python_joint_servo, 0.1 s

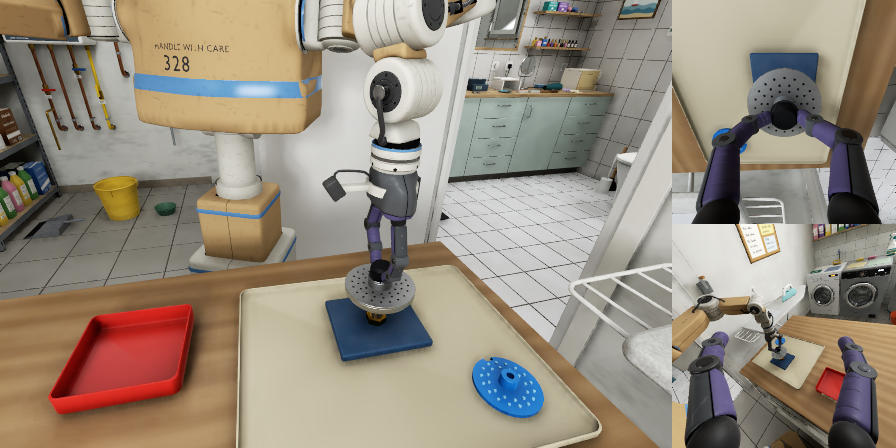R joints 89 34 -38 133 -64 -12 -127, 366 -10 508, 43 88 -21, 83 -47 -31, 126, tips 0 -74 146, 0 74 147. L joints 105 47 -118 82 -74 12 149, 429 414 120, 0 0 -100, -90 -43 0, 24, tips 0 21 145, 0 -20 146. Torso joints 541. Base. Camera 830 407 398, -87 -13 -47, -17 99 3
right.servo_j([1.549, 0.600, -0.663, 2.313, -1.121, -0.203, -2.220])
right.gripper.move(0.126)
right.move_thumb(0.000, -0.074, 0.146)
right.move_index(0.000, 0.074, 0.147)
left.servo_j([1.829, 0.818, -2.061, 1.424, -1.285, 0.210, 2.608])
left.gripper.move(0.024)
left.move_thumb(0.000, 0.021, 0.145)
left.move_index(0.000, -0.020, 0.146)
torso.move(0.541)
base.move(0.000, 0.000, 0.000)

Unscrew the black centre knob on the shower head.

left.servo_j([1.834, 0.816, -2.065, 1.422, -1.286, 0.215, 2.564])
left.gripper.move(0.010)
left.move_thumb(0.000, 0.015, 0.144)
left.move_index(0.000, -0.012, 0.144)
